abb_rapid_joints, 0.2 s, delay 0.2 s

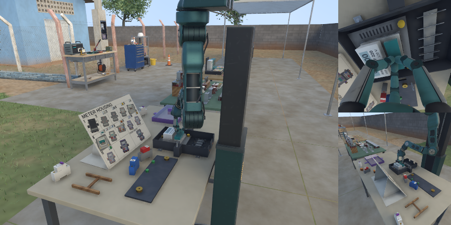R joints 67 -20 124 15 -67 156, 201 -212 90, 0 1 -100, -72 70 0, 2, tips 0 -8 153, 8 5 153, -9 5 153. Torso joints 841. Base. Camera -189 959 646, 34 -88 -34, -93 -36 0
MoveAbsJ [66.6,-20.0,123.8,15.4,-67.0,156.5], vmax, fine, tool0;
g_MoveTo 1.5;
Set_thumb [0.0,-8.2,152.8];
Set_index [7.9,4.5,153.1];
Set_middle [-8.6,4.9,152.7];
Set_torso [841.2];
Set_base [0.0,0.0,0.0];

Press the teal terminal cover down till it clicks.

MoveAbsJ [66.7,-20.1,122.5,15.6,-65.6,156.0], vmax, fine, tool0;
g_MoveTo 0.0;
Set_thumb [0.0,-1.7,150.5];
Set_index [0.1,0.1,149.8];
Set_middle [-1.6,0.4,149.7];
